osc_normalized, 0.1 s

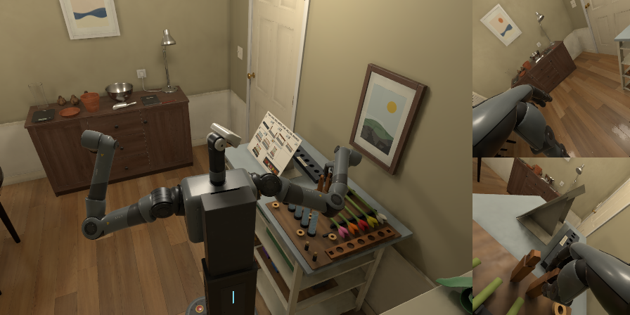R 286 -697 104, 0 0 -100, 98 20 0, 19, tips 17 30 123, 25 65 124, 6 65 125, -13 41 60. L 417 443 336, 0 0 -100, -100 0 0, 96, tips 17 13 122, 29 -106 123, 6 -107 125, -18 -107 121. Base. Camera -899 206 1186, 79 -24 -56, -28 -96 0

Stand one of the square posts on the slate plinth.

[0.000, -0.001, 0.010, 0.000, 0.000, 0.000, 0.92, 0.000, 0.000, 0.000, 0.000, 0.000, 0.000, 0.000, 0.000, 0.000, 0.000, 0.006, -0.011, 0.000, 0.000, 0.000, 0.000, 0.000, 0.000, -1.00, 0.000, 0.000, 0.000, 0.000, 0.000, 0.000, 0.000, 0.000, 0.000, 0.000, 0.000, 0.000, 0.000, 0.000, 0.000]
